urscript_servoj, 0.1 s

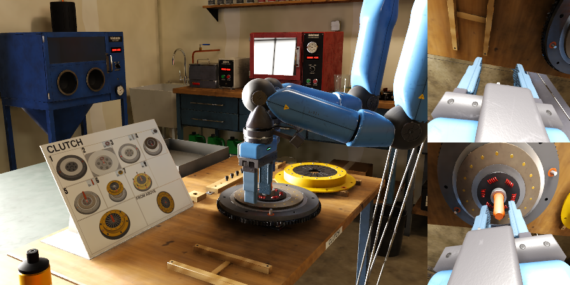R joints -25 1 104 0 -105 38, 407 -61 966, 0 0 -100, -21 -98 0, 36. L joints -1 3 106 0 -109 -28, 448 207 989, 0 0 -100, -49 -87 0, 60. Torso joints 839. Base. Camera 488 1207 1343, 6 -97 -23, -100 -6 -1
servoj([-0.4414, 0.0246, 1.8115, 0.0025, -1.8373, 0.6557]) # right
rq_move(157) # right
servoj([-0.0230, 0.0507, 1.8541, 0.0018, -1.9047, -0.4931]) # left
rq_move(93) # left
set_torso([0.839])
set_base([0.000, 0.000, 0.0000])

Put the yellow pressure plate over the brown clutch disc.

servoj([-0.4137, 0.0291, 1.9032, 0.0029, -1.9324, 0.5750]) # right
rq_move(92) # right
set_base([0.000, 0.000, 0.0001])
